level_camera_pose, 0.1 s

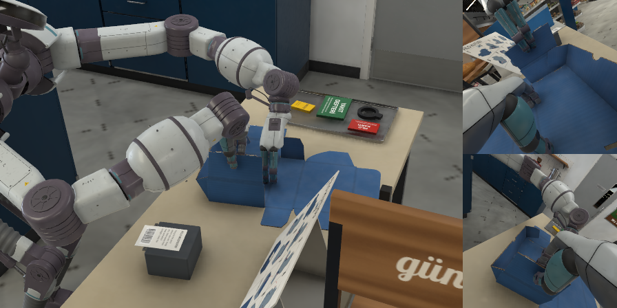R -32 939 1325, 1 100 3, 26 -3 97, 0, tips 22 44 151, 30 61 153, 8 62 154. L 70 1062 1451, 0 100 -1, 15 1 99, 90, tips 21 0 153, 30 -111 154, 6 -111 154. Base. Camera 1084, -3 57 82, 100 4 0
R492735581501600503526497597000t500500500i500500500m500500500 L517766613500600499515501599090t500500500i500500500m500500500 B500500500

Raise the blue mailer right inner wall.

R492735578501600504526496597000t501516494i499490495m498492495 L517771613499600501515499599089t500497500i500498500m500498501
